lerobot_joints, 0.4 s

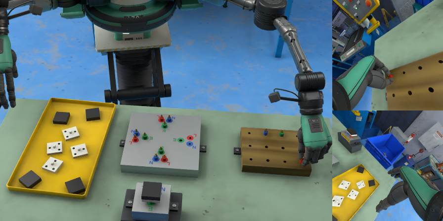R joints 98 69 -58 100 -103 88 -153, 539 -344 272, 0 0 -100, 100 0 0, 96, tips 15 -12 123, 21 106 124, 4 106 125, -13 107 122, -28 104 102. L joints 94 50 -90 54 87 -49 5, 693 418 47, -1 0 -100, -100 0 1, 1, tips 15 -35 125, 16 -59 126, 7 -43 74, -10 -40 66, -22 -39 60. Torso joints 228. Base. Camera 1456 -86 997, -73 11 -68, 15 99 0
{"right_j1.pos": 97.7, "right_j2.pos": 68.7, "right_j3.pos": -58.5, "right_j4.pos": 99.6, "right_j5.pos": -103.3, "right_j6.pos": 88.1, "right_j7.pos": -152.6, "right_grip.pos": 100, "right_thumb_x.pos": 15.0, "right_thumb_y.pos": -12.0, "right_thumb_z.pos": 123.1, "right_index_x.pos": 21.1, "right_index_y.pos": 105.6, "right_index_z.pos": 124.2, "right_middle_x.pos": 4.0, "right_middle_y.pos": 106.3, "right_middle_z.pos": 125.3, "right_ring_x.pos": -12.5, "right_ring_y.pos": 106.7, "right_ring_z.pos": 121.6, "right_little_x.pos": -28.1, "right_little_y.pos": 104.4, "right_little_z.pos": 102.2, "left_j1.pos": 93.8, "left_j2.pos": 50.0, "left_j3.pos": -90.1, "left_j4.pos": 53.8, "left_j5.pos": 86.8, "left_j6.pos": -48.9, "left_j7.pos": 5.2, "left_grip.pos": 1, "left_thumb_x.pos": 14.8, "left_thumb_y.pos": -34.8, "left_thumb_z.pos": 125.1, "left_index_x.pos": 15.6, "left_index_y.pos": -58.7, "left_index_z.pos": 126.3, "left_middle_x.pos": 6.5, "left_middle_y.pos": -43.2, "left_middle_z.pos": 74.0, "left_ring_x.pos": -9.8, "left_ring_y.pos": -40.2, "left_ring_z.pos": 65.9, "left_little_x.pos": -21.5, "left_little_y.pos": -39.0, "left_little_z.pos": 59.8, "t1.pos": 227.7, "forward.pos": 0.0, "left.pos": 0.0, "turn_left.pos": 0.0}

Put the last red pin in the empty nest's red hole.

{"right_j1.pos": 97.7, "right_j2.pos": 68.8, "right_j3.pos": -58.5, "right_j4.pos": 99.7, "right_j5.pos": -103.3, "right_j6.pos": 88.1, "right_j7.pos": -152.6, "right_grip.pos": 100, "right_thumb_x.pos": 14.9, "right_thumb_y.pos": -12.0, "right_thumb_z.pos": 123.1, "right_index_x.pos": 21.1, "right_index_y.pos": 105.6, "right_index_z.pos": 124.3, "right_middle_x.pos": 3.9, "right_middle_y.pos": 106.3, "right_middle_z.pos": 125.3, "right_ring_x.pos": -12.6, "right_ring_y.pos": 106.7, "right_ring_z.pos": 121.6, "right_little_x.pos": -28.2, "right_little_y.pos": 104.3, "right_little_z.pos": 102.2, "left_j1.pos": 94.3, "left_j2.pos": 50.1, "left_j3.pos": -90.0, "left_j4.pos": 53.9, "left_j5.pos": 86.7, "left_j6.pos": -49.6, "left_j7.pos": 5.2, "left_grip.pos": 0, "left_thumb_x.pos": 15.9, "left_thumb_y.pos": -48.2, "left_thumb_z.pos": 120.4, "left_index_x.pos": 17.8, "left_index_y.pos": -44.5, "left_index_z.pos": 120.8, "left_middle_x.pos": 6.6, "left_middle_y.pos": -43.3, "left_middle_z.pos": 69.5, "left_ring_x.pos": -9.8, "left_ring_y.pos": -40.2, "left_ring_z.pos": 61.3, "left_little_x.pos": -20.0, "left_little_y.pos": -39.1, "left_little_z.pos": 55.3, "t1.pos": 227.6, "forward.pos": 0.0, "left.pos": 0.0, "turn_left.pos": 0.0}
